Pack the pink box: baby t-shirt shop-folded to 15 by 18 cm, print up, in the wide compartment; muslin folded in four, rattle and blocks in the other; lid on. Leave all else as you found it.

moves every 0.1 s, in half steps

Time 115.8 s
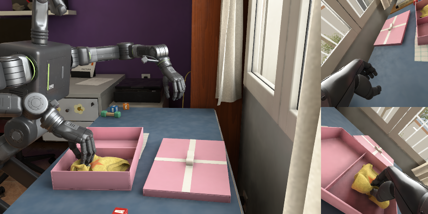C516 R440602459514599500599486501000t512536624i521550626m503552627r487547621l473549609e339543425 L512582578500600500436500577030t515476624i521431625m504431625r487430622l472428609e452537662

hold
hold
hold
R497500501499500502500
R494504501500500504500
R492506502500500507500
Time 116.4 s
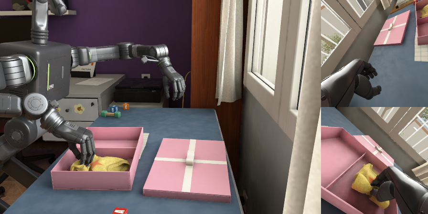C516 R440603459513599500599487501000t512536624i521550626m503552627r487547621l473549609e339543425 L512582578500600500436500577030t515476624i521431625m504431625r487430622l472428609e452537662

R492506502500500507500
R492508502500500507500
R492508502498500506500
R493506500498500506500
R494504501500500504500
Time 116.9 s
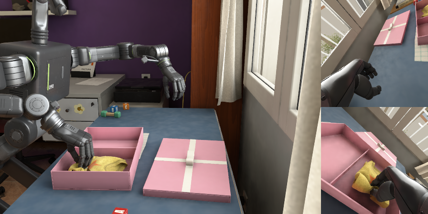C516 R438605459507600500600493501000t512536624i521550626m503552627r487547621l473549609e340542425 L512582578500600500436500577030t515476624i521431625m504431625r487430622l472428609e452537662

hold
R496502502
R497500501
hold
hold
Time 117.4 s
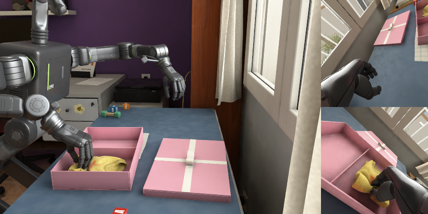C516 R437605459506600500600494501000t512536624i521550626m503552627r487547621l473549609e341542425 L512582578500600500436500577030t515476624i521431625m504431625r487430622l472428609e452537662

R497498501500502504500t508542478
R494496501500500507500t507531486i499485493m502492494r500505501l498505501
R496496502501500510500t504509496i500503498m501505497r499514501l498514501
R496496502501500510500t504492500i502514500m501513500r500517500l500519500
R496496502500500507500t505488500i503517500m501514499r501511499
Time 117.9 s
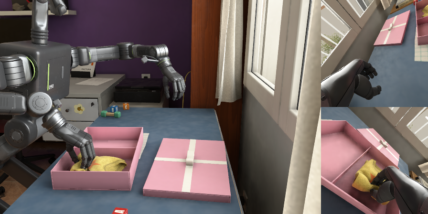C516 R436605459499600500600501501011t514534624i520560625m504561626r487562622l472564610e343542424 L512582578500600500436500577030t515476624i521431625m504431625r487430622l472428609e452537662

R494496501500500507500t503487501i502514500m501512499r501508499
R494494501499500509500t500494501i501505500m500505499l500503499
R497494501499500509500t500499500m500501500r500503500
R499494502499500509500i500498500m500499500l500501500
R499492502499500509500t500501500m500499500
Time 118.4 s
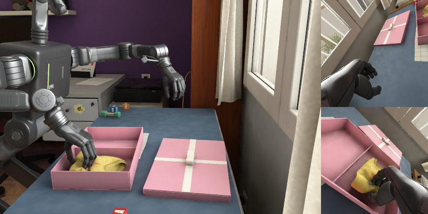C516 R435604459491600500600509501027t516526624i521568625m504568625r488567621l472570609e345541423 L512582578500600500436500577030t515476624i521431625m504431625r487430622l472428609e452537662

R499490502499500509500
R499488502499500509500
R499490502501500510500
R499488502502500508500
R500482500500500504500
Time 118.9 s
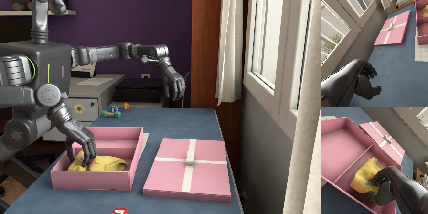C516 R435602459483599500599517501027t515526625i521567625m504568625r488568621l473570609e349541422 L512582578500600500436500577030t515476624i521431625m504431625r487430622l472428609e452537662

R500474500499500502500
R502472501
R502470501
R504470500
R503470502
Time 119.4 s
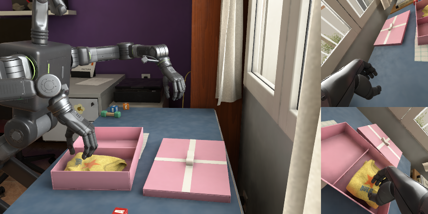C516 R436595459483599500599517501027t515526625i521567625m504568625r488568621l473570609e350541422 L512582578500600500436500577030t515476624i521431625m504431625r487430622l472428609e452537662

R506468502
R508468503499500497500
R511466502500500496500
R510466504
R510466504499500497500
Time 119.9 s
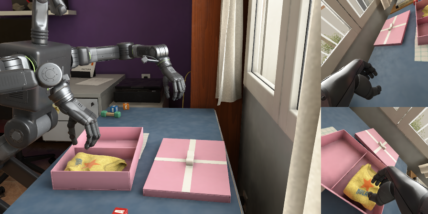C516 R439586459485599500599515501027t515526625i521567625m504568625r488568621l473570609e352540422 L512582578500600500436500577030t515476624i521431625m504431625r487430622l472428609e452537662

R510468504499500497500
R505480503
hold
hold
hold
R503498518 L484502492500506500500t500503500i500497500m500497500r500497500l500497500
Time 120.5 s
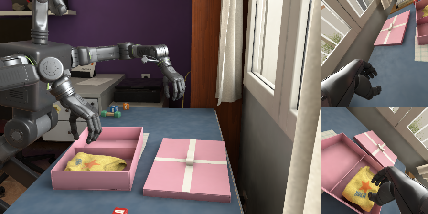C516 R440583460486599500599514501027t515526625i521567625m504568625r488568621l473570609e354540421 L512582578500600500436500577030t515476624i521431625m504431625r487430622l472428609e452537662

R505498536500502504500 L470504484500512500500
R507500549500502507500 L458506476500516500500
R507500549500502507500 L455508474500516500500
R507500549500502507500 L446510469500518500500
R506498546500502507500 L443510467500520500500
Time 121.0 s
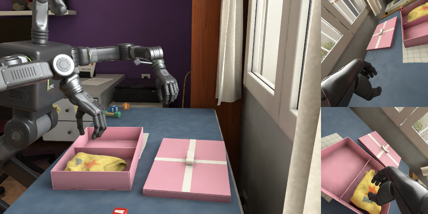C516 R442584471480598500598520499027t515526625i521567625m504568625r488568621l473570609e366538420 L502585572500600500447500585036t515479624i521428625m504428625r487427622l472425609e452539661

R506498546e557484503 L438510463500524500500
R506500546500502504500 L436512462500524500500
R508500548500502507500 L433512460499526502500e509502486
R508500548500502507500 L431512459499526502500e511502483
R507504542501502506500 L431512459500526500500e513504480
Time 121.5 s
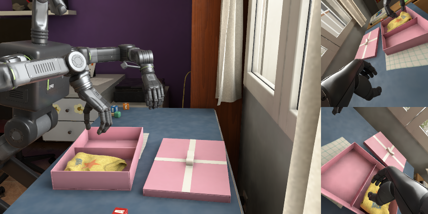C516 R444584483475597501597525497027t515526625i521567625m504568625r488568621l473570609e382534421 L485588561500600500467500595036t515479624i521428625m504428625r487427622l472425609e454540659

R503510537 L433514460500524500500e514508481
R503512533501500503500 L434512458500524500500e516506479
R501512532500500504500 L435512461500524500500
R503512533500502504500 L436510462500524500500
R503512533 L441512465499522502500
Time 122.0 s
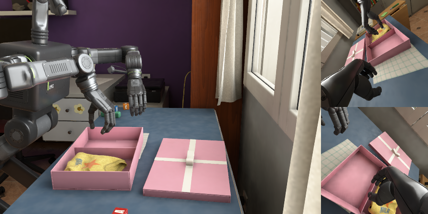C516 R445587491471596501596529496027t515526625i521567625m504568625r488568621l473570609e393533424 L468592551501600501489499599036t515479624i521428625m504428625r487427622l472425609e458542652

R503512533501502503500 L445510468499520502500
R502514530 L450508471500518500500
R501518522499500502500 L457506475500516500500
R498520511 L463508479500514500500
R498522503 L477514488498510499500
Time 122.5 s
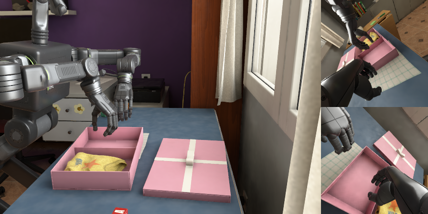C516 R446592498469595501595531496027t515526625i521567625m504568625r488568621l473570609e401534427 L456595543500600501505499600036t515479624i521428625m504428625r487427622l472425609e462544645

R499522502 L487520494497506501500
R499524502 L494524498497504501500
R499524502 L496524500e500508500
R499524502 L496524500498502499500
R498520503 L496520500498504499500
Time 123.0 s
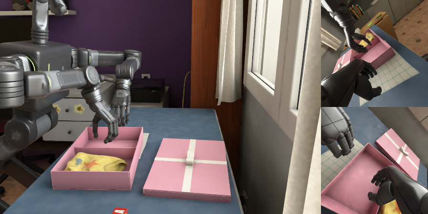C516 R446599498469595501595531496027t515526625i521567625m504568625r488568621l473570609e402537427 L454601542500600499509501600036t515479624i521428625m504428625r487427622l472425609e462547644

R499512502 L497514501
hold
hold
hold
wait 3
L500498504
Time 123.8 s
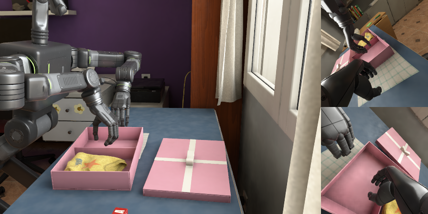C516 R446601498469595501595531496027t515526625i521567625m504568625r488568621l473570609e402538427 L454603542500600499510501599036t515479624i521428625m504428625r487427622l472425609e462548644

hold
L499498502
hold
hold
R499500502 L497502501
R499502502 L497506501
